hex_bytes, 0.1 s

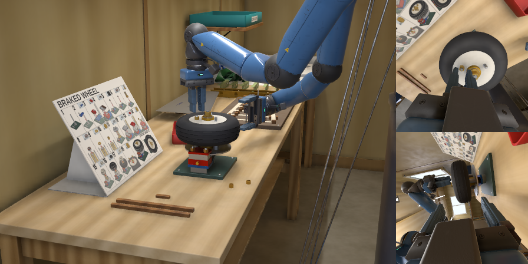R 157 426 1705, -59 0 -80, 0 100 0, 88. L -5 357 1526, 0 100 0, 90 0 44, 19. Camera 556, 0 28 96, 100 1 0

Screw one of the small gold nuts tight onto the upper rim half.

80080080080080080010F8008008007FF7FE570CC4
